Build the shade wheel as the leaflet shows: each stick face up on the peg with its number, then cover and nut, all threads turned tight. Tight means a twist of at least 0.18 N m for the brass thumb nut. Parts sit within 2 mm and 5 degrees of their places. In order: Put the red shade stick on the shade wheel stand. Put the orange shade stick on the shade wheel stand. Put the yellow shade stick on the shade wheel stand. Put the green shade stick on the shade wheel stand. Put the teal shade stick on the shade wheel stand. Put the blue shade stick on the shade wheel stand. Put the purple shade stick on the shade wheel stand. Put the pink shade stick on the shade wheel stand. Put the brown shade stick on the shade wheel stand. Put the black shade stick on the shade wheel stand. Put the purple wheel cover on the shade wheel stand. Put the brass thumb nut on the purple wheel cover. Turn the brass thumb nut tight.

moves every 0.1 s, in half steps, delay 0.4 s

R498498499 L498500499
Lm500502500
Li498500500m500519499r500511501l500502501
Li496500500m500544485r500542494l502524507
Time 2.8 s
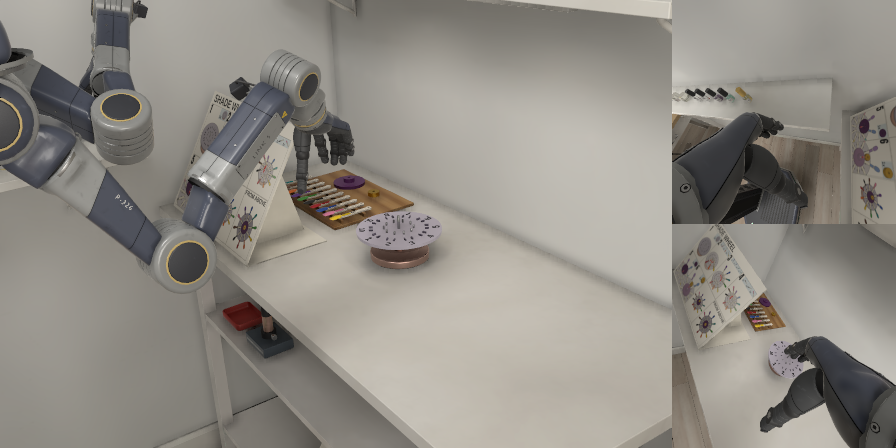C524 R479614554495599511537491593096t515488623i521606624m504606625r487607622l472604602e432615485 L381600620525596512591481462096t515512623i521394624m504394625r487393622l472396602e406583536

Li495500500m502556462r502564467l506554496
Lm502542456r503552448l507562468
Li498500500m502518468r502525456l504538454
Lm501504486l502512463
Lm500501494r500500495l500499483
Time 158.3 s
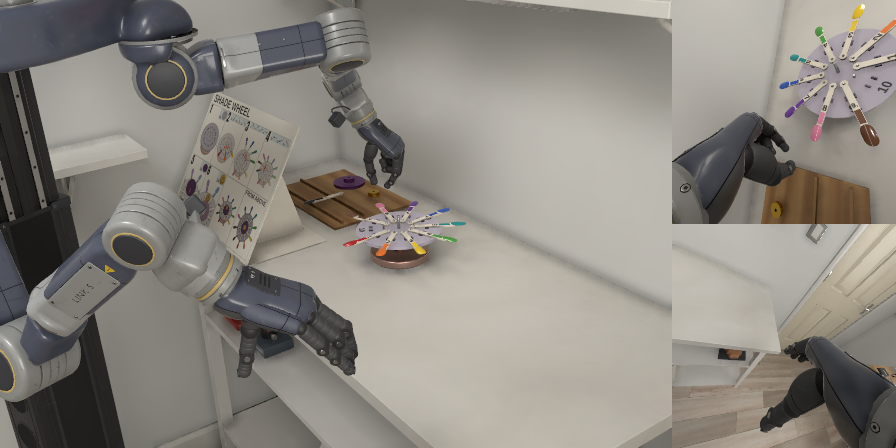C524 R476625431508599510600491504096t515488623i521606624m504606625r487607622l472604602e393627446 L510652639487597518408481535005t515468624i516438625m506457574r490460566l479461560e493563575

L488504505500536500500
L488504505500536500500
L488502505500536500500
L488502505501536498500
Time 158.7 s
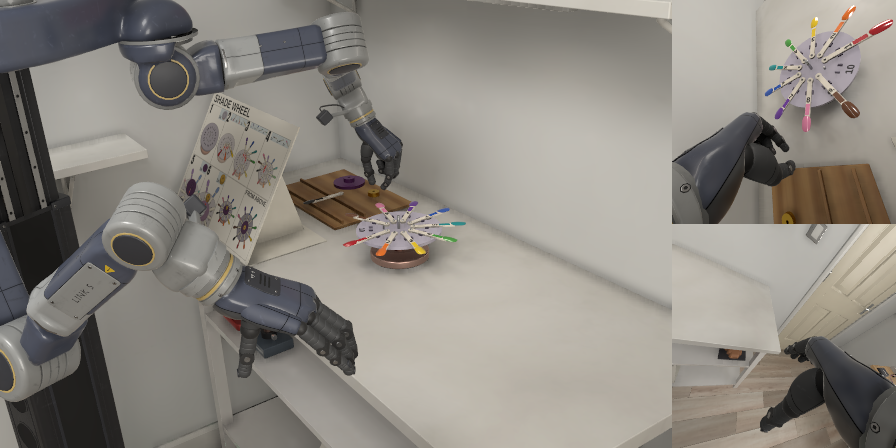C524 R476625431508599510600491504096t515488623i521606624m504606625r487607622l472604602e393627446 L508653641493597522424481562005t515468624i516438625m506457574r490460566l479461560e492566582

L488502505501536498500
L488502505500536500500
L486502504500536500500
L485502505500536500500
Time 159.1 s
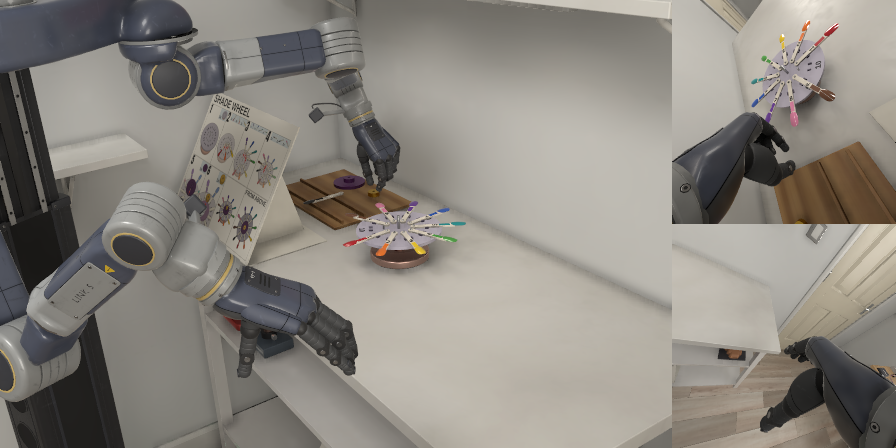C524 R476625431508599510600491504096t515488623i521606624m504606625r487607622l472604602e393627446 L506654642498597523442480579005t515468624i516438625m506457574r490460566l479461560e490568585

L486502507502536501500
L486502507500536500500
L486502507500536500500
L485502505500536500500
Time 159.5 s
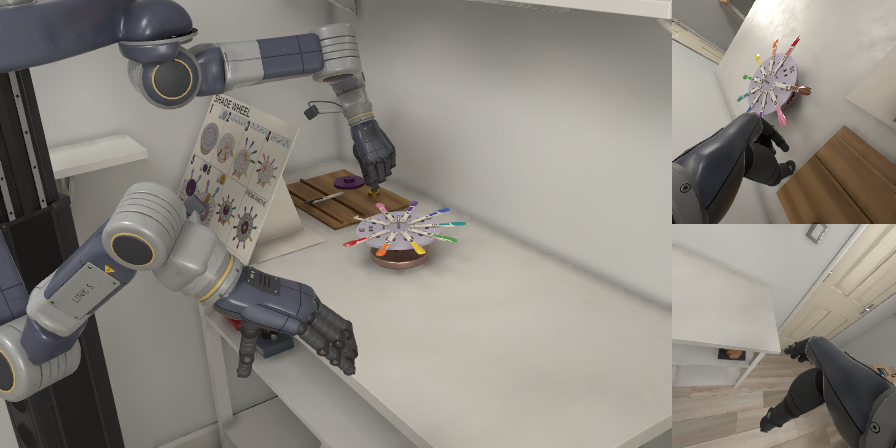C524 R476625431508599510600491504096t515488623i521606624m504606625r487607622l472604602e393627446 L504655643506597523466480592005t515468624i516438625m506457574r490460566l479461560e489571589

L485502505500538500500
L485500508500536500500
L486500507500536500500
L486502507500536500500
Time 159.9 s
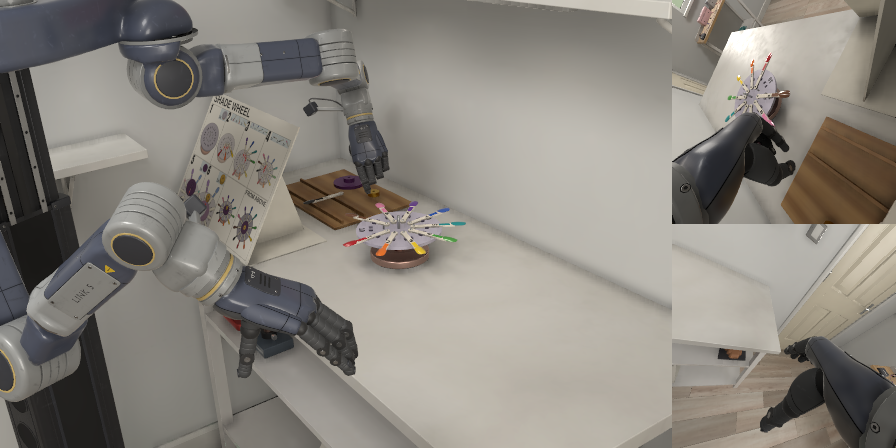C524 R476625431508599510600491504096t515488623i521606624m504606625r487607622l472604602e393627446 L502656645512597521493480598005t515468624i516438625m506457574r490460566l479461560e488574592

L484502507500536500500
L485500508500536500500
L485500508500536500500
L485500508500536500500
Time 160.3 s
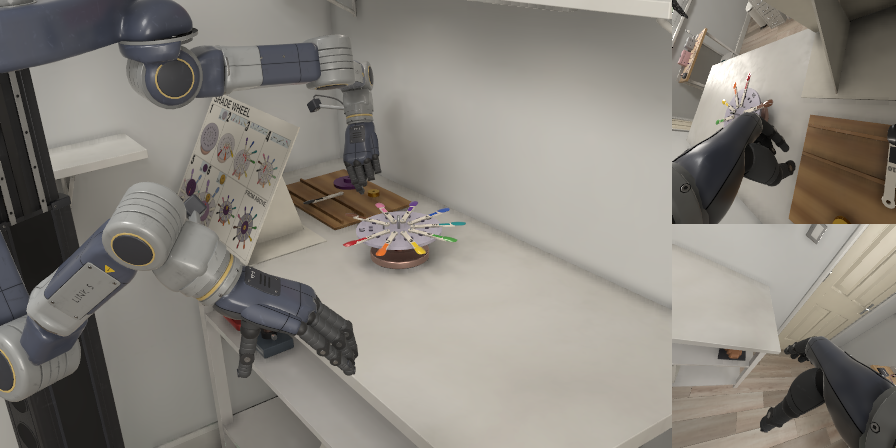C524 R476625431508599510600491504096t515488623i521606624m504606625r487607622l472604602e393627446 L500657646517597517522480596005t515468624i516438625m506457574r490460566l479461560e487576594

L485500508500536500500
L485500508500536500500
L487500510500536500500
L485500511500536500500
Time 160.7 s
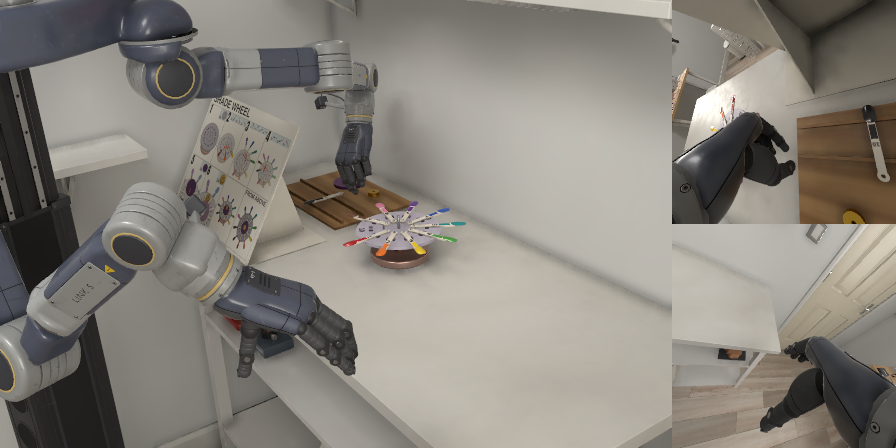C524 R476625431508599510600491504096t515488623i521606624m504606625r487607622l472604602e393627446 L497657648521597510551480584005t515468624i516438625m506457574r490460566l479461560e486579595

L484500510500536500500
L484500510499538502500
L485500511499536502500
L485498511500534500500
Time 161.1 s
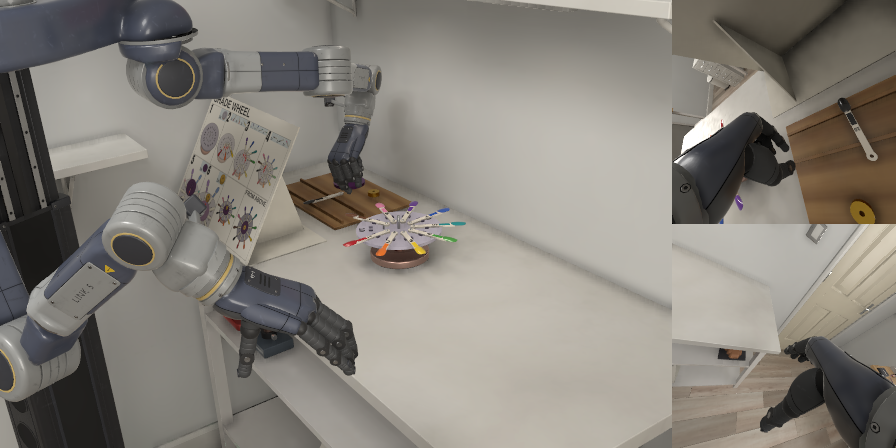C524 R476625431508599510600491504096t515488623i521606624m504606625r487607622l472604602e393627446 L494658649523597504570481569005t515468624i516438625m506457574r490460566l479461560e486580594

L488498508500528500500
L490498505502522501500
L493498505502512501500
L496498502500504500500
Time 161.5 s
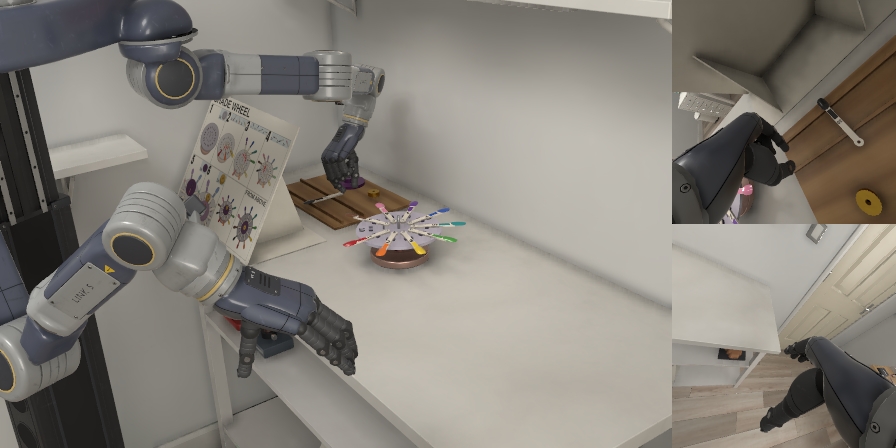C524 R476625431508599510600491504096t515488623i521606624m504606625r487607622l472604602e393627446 L491658652523597496588481544005t515468624i516438625m506457574r490460566l479461560e486582593

hold
hold
L498496499499508502500
L498494499497518503500
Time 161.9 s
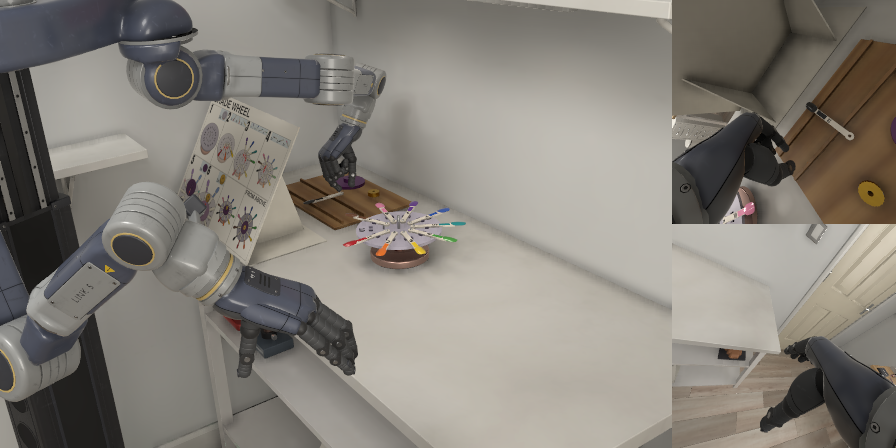C524 R476625431508599510600491504096t515488623i521606624m504606625r487607622l472604602e393627446 L490658653521597493593482531005t515468624i516438625m506457574r490460566l479461560e486583592

L497496500499526504500
L495500503498530506500
L493500505498532506500
L495500506499534507500
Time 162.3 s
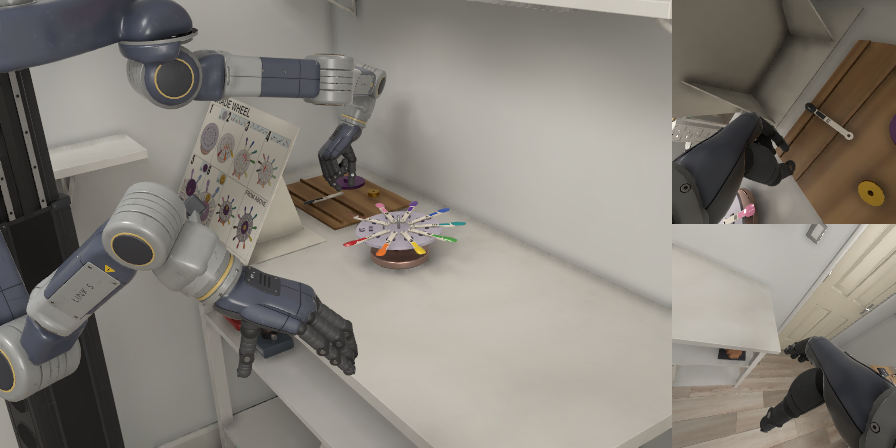C524 R476625431508599510600491504096t515488623i521606624m504606625r487607622l472604602e393627446 L490658653520598491595483527005t515468624i516438625m506457574r490460566l479461560e486583591

L493500505500534506500
L493500505499534504500
L493500505499534504500
L495500503500534506500
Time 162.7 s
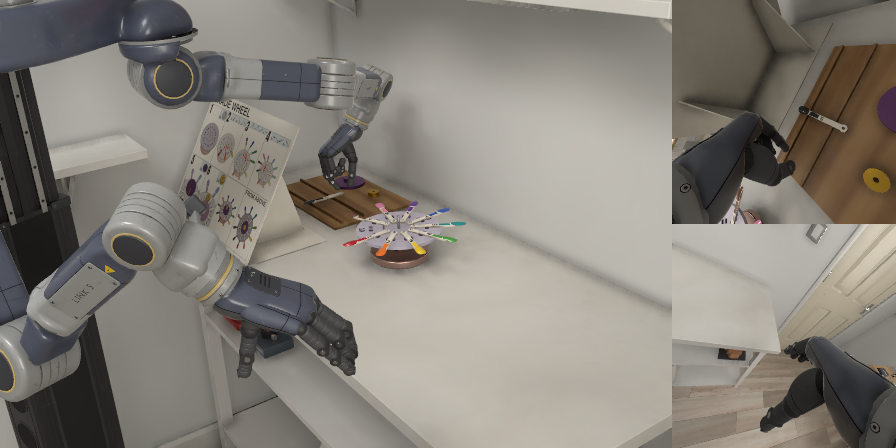C524 R476625431508599510600491504096t515488623i521606624m504606625r487607622l472604602e393627446 L489658654514598486599487507005t515468624i516438625m506457574r490460566l479461560e487585590

L491500508500532506500
L484500513500532506500
L479502516502534504500
L477504517502534504500
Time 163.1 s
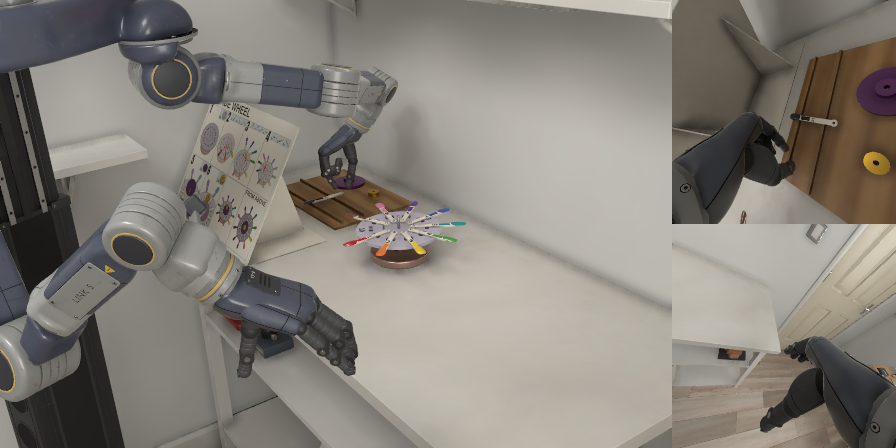C524 R476625431508599510600491504096t515488623i521606624m504606625r487607622l472604602e393627446 L488658655506598483598491481005t515468624i516438625m506457574r490460566l479461560e488587585

L477504517502534504500
L476504519503534503500
L473506519502534501500
L473506519502534501500
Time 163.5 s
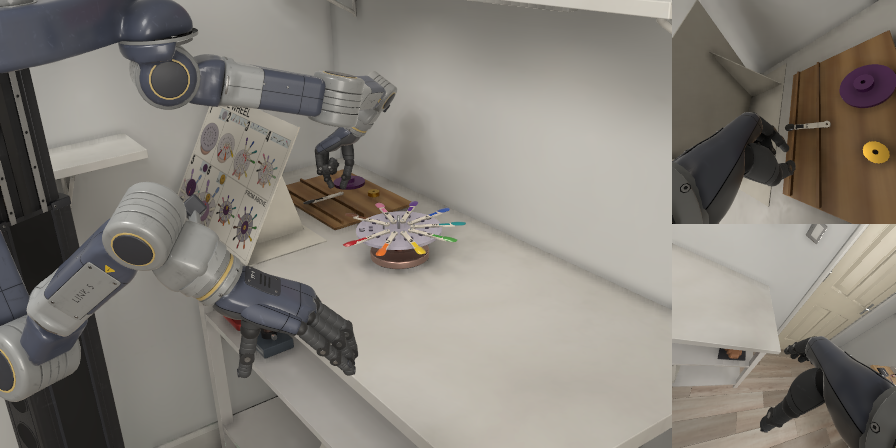C524 R476625431508599510600491504096t515488623i521606624m504606625r487607622l472604602e393627446 L485659658497598483590495456006t515468624i516438625m506457574r490460566l479461560e489590580

L475508520502532501500
L473508519503532503500
L476510516504528501500
L481512513503522500500
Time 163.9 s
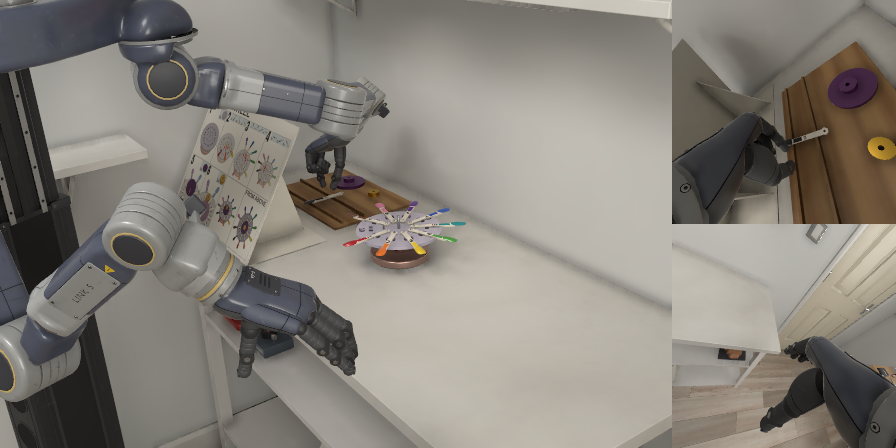C524 R476625431508599510600491504096t515488623i521606624m504606625r487607622l472604602e393627446 L479660663490598486573497431006t515468624i516438625m506457574r490460566l479461560e489593575

L488518508502514501500
L492522503
L497514500
L498504499
